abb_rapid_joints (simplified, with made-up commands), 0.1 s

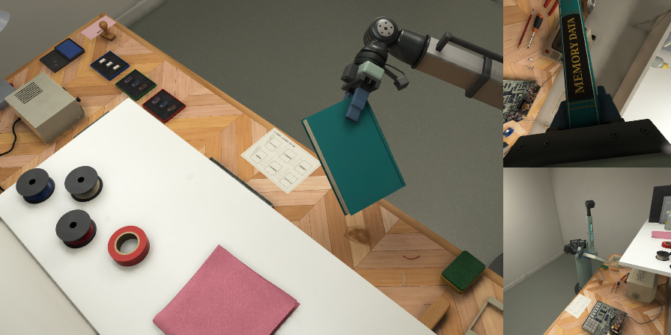R joints 19 110 100 120 71 -89 -13, 783 -40 380, 44 85 -30, -39 48 79, 36. Camera 891 733 1297, 10 -58 -81, -99 1 -13
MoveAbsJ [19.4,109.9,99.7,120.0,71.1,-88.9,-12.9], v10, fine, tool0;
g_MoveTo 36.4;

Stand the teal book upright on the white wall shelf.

MoveAbsJ [17.7,114.2,111.3,131.4,68.9,-88.4,-12.7], v500, fine, tool0;
g_MoveTo 0.5;
